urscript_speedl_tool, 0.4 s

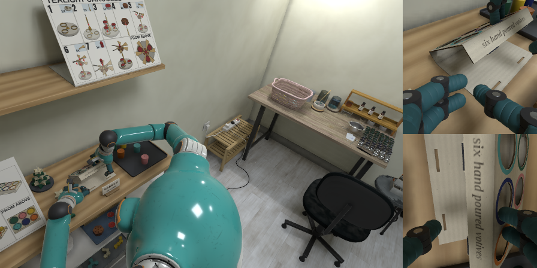R -319 937 863, -23 96 17, -79 -29 54, 61, tips 0 -39 145, 12 37 147, -12 42 146. L -378 950 741, -10 50 86, 99 0 12, 6, tips 0 12 145, 12 -11 147, -12 -11 147. Base. Camera 1807, 11 60 79, 98 -17 0

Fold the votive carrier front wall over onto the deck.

speedl(in_tool([-0.001, 0.086, -0.013, 0.46, 0.00, 0.02]), a=5) # right
rq_move(133) # right
set_thumb([0.000, 0.000, 0.000]) # right
set_index([0.000, 0.000, 0.000]) # right
set_middle([0.000, -0.010, 0.000]) # right
speedl(in_tool([0.000, 0.000, 0.000, 0.00, 0.00, 0.00]), a=5) # left
rq_move(242) # left
set_thumb([0.000, 0.000, 0.000]) # left
set_index([0.000, 0.000, 0.000]) # left
set_middle([0.000, 0.000, 0.000]) # left
set_base([0.000, 0.000, 0.000])
